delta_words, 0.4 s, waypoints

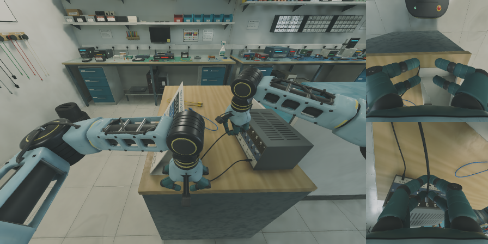R 205 337 393, 12 97 22, -43 -15 89, 0, tips 19 -3 132, 19 8 132, -19 9 130, -19 -8 130. L 7 381 191, 0 100 6, -100 0 2, 23, tips 19 20 109, 19 -19 109, -19 -19 109, -19 19 109. Base. Camera 1352, 0 60 80, 100 0 0

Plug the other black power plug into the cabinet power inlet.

R right 4 down 48 away 32 tipnear 4 cw 16 tipright 7t500519489i500473483m500478487r500522487 L right 0t500500500i500500500m500500500r500500500 B500500500
